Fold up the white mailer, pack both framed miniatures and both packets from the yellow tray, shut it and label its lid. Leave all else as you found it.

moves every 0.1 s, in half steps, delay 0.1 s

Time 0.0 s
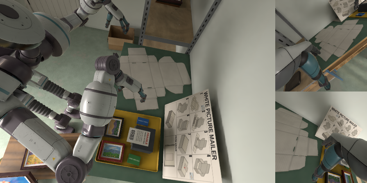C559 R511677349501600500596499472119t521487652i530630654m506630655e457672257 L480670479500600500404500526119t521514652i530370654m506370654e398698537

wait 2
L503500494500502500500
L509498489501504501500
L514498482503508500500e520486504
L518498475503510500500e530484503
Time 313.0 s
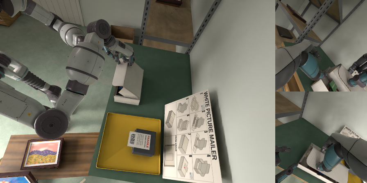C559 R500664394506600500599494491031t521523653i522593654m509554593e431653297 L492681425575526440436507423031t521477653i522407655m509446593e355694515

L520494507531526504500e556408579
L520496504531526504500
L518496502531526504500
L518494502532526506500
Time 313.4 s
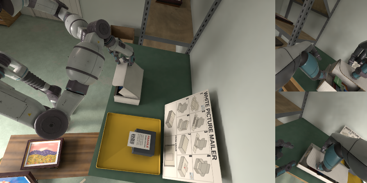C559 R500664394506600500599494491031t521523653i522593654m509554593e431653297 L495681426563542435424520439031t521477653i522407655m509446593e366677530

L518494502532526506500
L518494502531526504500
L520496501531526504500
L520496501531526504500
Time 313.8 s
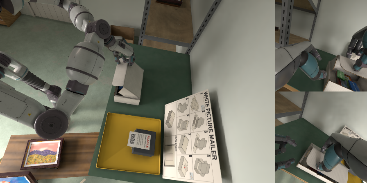C559 R500664394506600500599494491031t521523653i522593655m509554593e431653297 L498680426550559436414529459031t521477653i522407655m509446593e376660539

L521496502531526504500
L520496501531526504500
L521494500531526504500
L523496498531526504500
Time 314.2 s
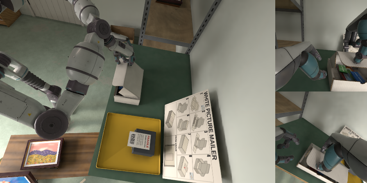C559 R500664394506600500599494491031t521523653i522593655m509554593e431653297 L502680426538573443408534482031t521477653i522407655m509446593e385647543

L523496498530528503500
L524498497530528503500
L524498497530528503500e544460492
L527500494528528501500e546466488
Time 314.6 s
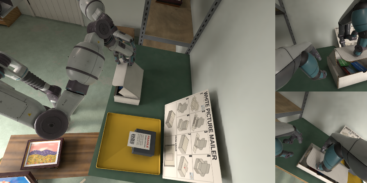C559 R500664394506600500599494491031t521523653i522593655m509554593e431653297 L506680426527585454406533507031t521477653i522407655m509446593e393638542

L530500494527528500500
L533504494525530501500
L537504493524532500500
L544508492520534495500
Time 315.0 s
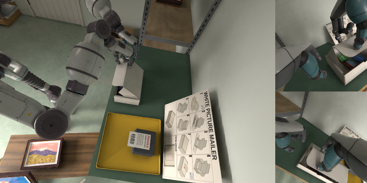C559 R500664394506600500599494491031t521523653i522593655m509554593e431653297 L512681426518593467410529532031t521477653i522407655m509446593e402632539

L551512488517536492500
L558514490513536491500
L561516487510538491500
L561518487508538490500
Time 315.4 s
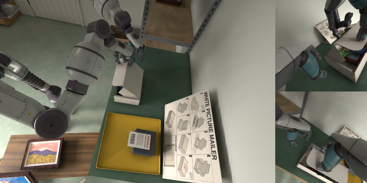C559 R500664394506600500599494491031t521523653i522593655m509554593e431653297 L521684424515596475422527556031t521477653i522407655m509446593e412631533

L560518486508538490500
Ri500499501 L549522474508532490500
L533530456506526492500e545522451
L512536445504516496500
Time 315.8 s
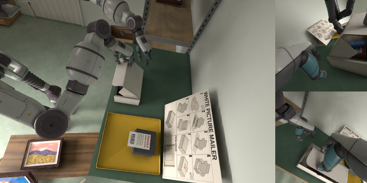C559 R500664394506600500599494491031t521523653i522593655m509554593e431653297 L533688420515596476441528576031t521477653i522407655m509446593e423635523

Ri500499500 L497534443
L491522457
Ri500499499 L494510478
hold
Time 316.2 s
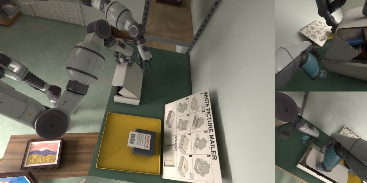C559 R500664394506600500599494491031t521523653i522593655m509554593e432653297 L534694410514596477447527580031t521477653i522407655m509446593e428638516

hold
R504494502500502508500 L494502497
R510490502501504513500 L488504492
R508490503501504510500 L483506491
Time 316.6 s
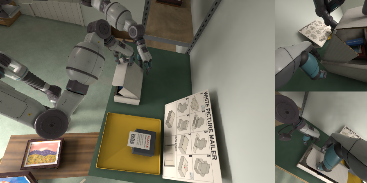C559 R500664394504600500599496490031t521523653i522593655m509554593e432653298 L534695409515596477447527580031t521477653i522407655m509446593e428639516

R501496501500502503500 L485506492
R497504500498502489500i499500500
R493512498497500473500
R492518500496500466500e481514471
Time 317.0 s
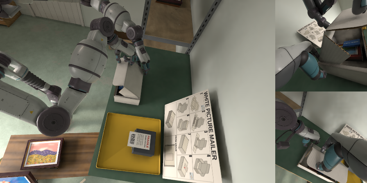C559 R501663395502600500599498488031t521523653i522593655m509554593e433652299 L531695407515596477447527580031t521477653i522407655m509446593e427639517

R493520501497500464500e481514471
R496520501497500464500 L500500500
R497524500496500466500i500501500
R503524500496500469500
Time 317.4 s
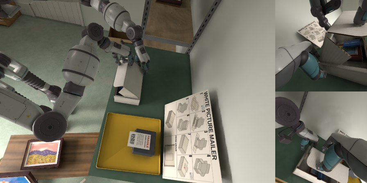C559 R501666395526597497596474488031t521522653i522593655m509554593e429655294 L531695407515596477447527580031t521477653i522407655m509446593e427639517

R509528498497500473500
R514534498498500480500
R520538498499500487500t500501500
R528538498501500501500e496504498
